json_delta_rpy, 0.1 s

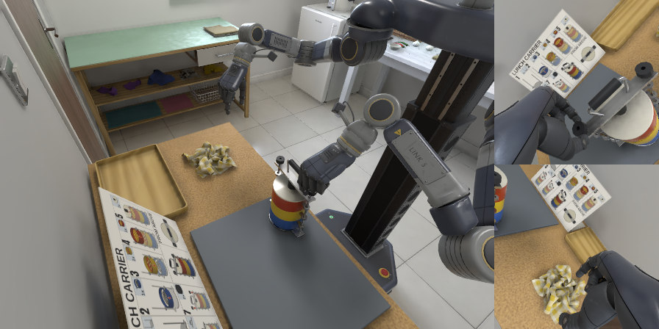R 418 -399 227, 0 0 -100, 90 44 0, 42, tips 15 8 124, 15 86 126, 6 43 74, -10 40 66, -21 39 60. L 424 32 220, 1 5 -100, -98 20 0, 10, tips 15 -28 124, 15 -62 125, 7 -45 63, -10 -43 56, -22 -42 51. Base. Camera 782 318 707, -37 -62 -69, -87 49 2

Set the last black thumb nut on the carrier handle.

{"left": {"position": {"x": 0.1, "y": 0.4, "z": -2.9}, "grip": 0.00}}
